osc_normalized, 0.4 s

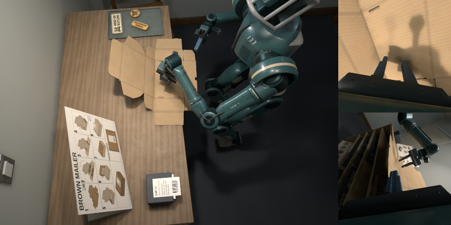R 297 -154 883, 49 87 -8, 4 6 100, 0. L 482 44 899, 16 -16 -97, -81 54 -22, 39. Base. Camera 517 761 2083, -3 -41 -91, -100 8 0

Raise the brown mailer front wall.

[-0.070, 0.433, -0.346, -0.004, 0.007, -0.217, 1.00, 0.024, 0.027, 0.010, -0.175, 0.236, 0.361, 0.37, 0.000, 0.000, 0.000]
